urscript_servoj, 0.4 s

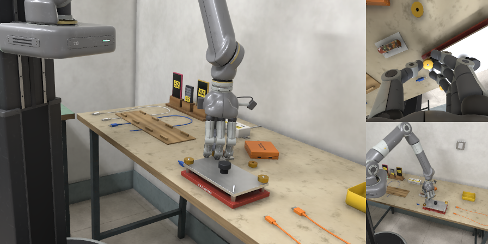R joints -44 56 -28 112 50 32 26, 512 163 64, 0 0 -100, 48 -88 0, 22, tips 0 -21 175, 30 17 176, 0 24 178, -30 17 176. Torso joints 888. Base. Camera 874 -800 458, -42 86 -30, 89 46 5
servoj([-0.7757, 0.9833, -0.4955, 1.9477, 0.8687, 0.5608, 0.4563])
rq_move(218)
set_thumb([0.000, -0.021, 0.175])
set_index([0.030, 0.017, 0.176])
set_middle([0.000, 0.024, 0.178])
set_ring([-0.030, 0.017, 0.176])
set_torso([0.888])
set_base([0.000, 0.000, 0.0000])

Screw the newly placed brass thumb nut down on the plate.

servoj([-0.9312, 1.0762, -0.6892, 1.9423, 1.0441, 0.7399, 1.1463])
rq_move(243)
set_thumb([0.000, -0.015, 0.173])
set_middle([0.000, 0.015, 0.176])
set_base([0.000, 0.000, -0.0001])
